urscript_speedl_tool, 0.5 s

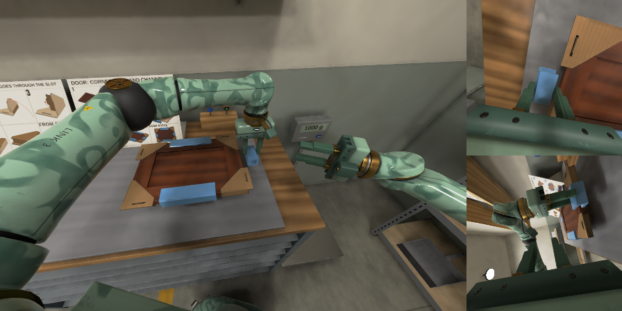R 177 276 290, -95 0 30, 0 100 -1, 30. L 64 373 396, 0 100 0, -99 0 -14, 36. Base. Head 12 45. Camera 493, 0 71 71, 100 0 0

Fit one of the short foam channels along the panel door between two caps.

speedl(in_tool([0.000, 0.000, 0.000, 0.00, 0.00, 0.00]), a=5) # right
rq_move(185) # right
speedl(in_tool([0.000, 0.042, 0.031, 0.00, 0.00, 0.00]), a=5) # left
rq_move(174) # left
set_base([0.000, 0.001, 0.000])
set_head([0.00, 0.00])
